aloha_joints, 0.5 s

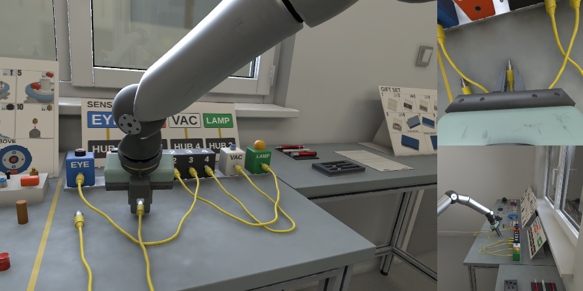R joints 32 55 -16 75 -14 39 68, 499 -514 18, -7 -42 -91, -99 15 0, 13. Torso joints 455. Camera 573 4 296, -39 -88 -27, -92 38 9
[0.563, 0.964, -0.278, 1.303, -0.236, 0.676, 1.195, 0.12, 0.455]

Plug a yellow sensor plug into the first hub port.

[0.738, 0.889, -0.181, 1.341, -0.213, 0.575, 0.971, 0.00, 0.455]
